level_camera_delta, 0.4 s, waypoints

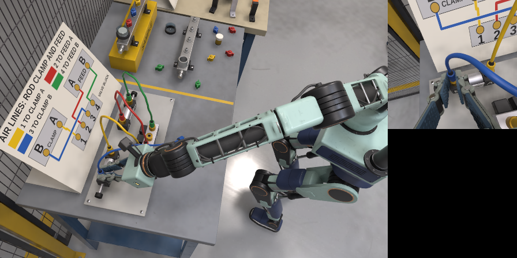R -171 847 333, -71 69 13, 18 0 98, 15. Camera 936, 8 86 50, 100 -10 0

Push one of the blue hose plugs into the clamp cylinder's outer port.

R499521500500500498492
